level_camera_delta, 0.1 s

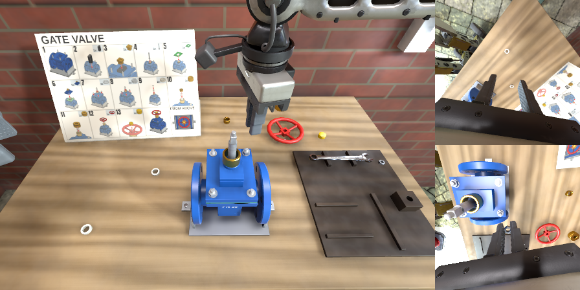R 68 269 288, 0 100 0, -22 0 98, 12. L -284 202 183, 0 100 0, -50 0 87, 43. Base. Head 0 49. Camera 476, 0 75 66, 100 0 0

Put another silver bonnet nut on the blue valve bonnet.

R445502489500509500495 L500500500500500500500
